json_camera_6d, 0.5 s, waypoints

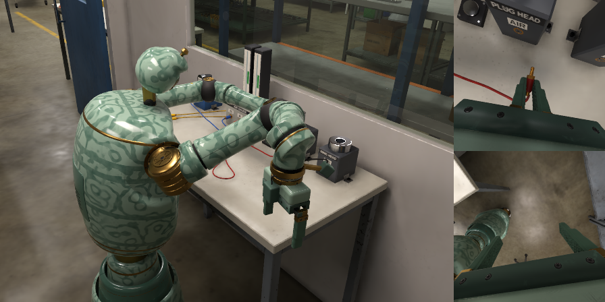R 118 159 913, -2 87 48, 41 45 -79, 110. L 205 2 1629, 26 69 68, 68 37 -63, 13. Base. Camera 875, 2 -87 -49
{"right": {"position": [0.118, 0.159, 0.913], "rotation": [0.913, -0.184, 0.365, 0.408, 0.449, -0.795], "gripper": 0.110}, "left": {"position": [0.205, 0.002, 1.629], "rotation": [0.685, -0.624, 0.376, 0.682, 0.367, -0.633], "gripper": 0.013}, "base": [0.000, 0.000, 0.000]}

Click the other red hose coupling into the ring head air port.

{"right": {"position": [0.119, 0.160, 0.913], "rotation": [0.913, -0.184, 0.365, 0.409, 0.450, -0.794], "gripper": 0.110}, "left": {"position": [0.205, 0.002, 1.629], "rotation": [0.684, -0.623, 0.380, 0.684, 0.366, -0.630], "gripper": 0.000}, "base": [0.035, -0.089, -0.075]}
